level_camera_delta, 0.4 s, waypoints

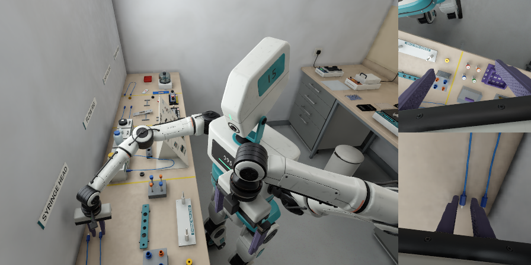R -420 944 462, -12 99 -3, -95 -12 -29, 26. L 108 576 299, 0 100 0, 57 0 -82, 128. Base. Camera 985, 1 63 78, 100 -2 0

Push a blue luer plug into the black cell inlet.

R500527500500500500500 L500500500 B500500500
